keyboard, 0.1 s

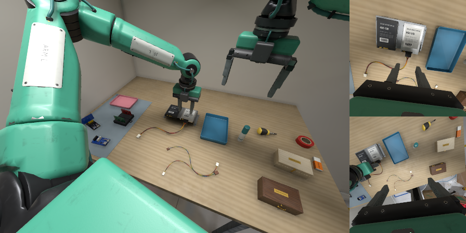R 199 182 316, 0 100 0, 85 0 -52, 110. L 51 391 460, 0 100 0, 94 0 -35, 44. Camera 516, 0 69 73, 100 0 0

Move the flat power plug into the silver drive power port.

L> a1 r9 s1
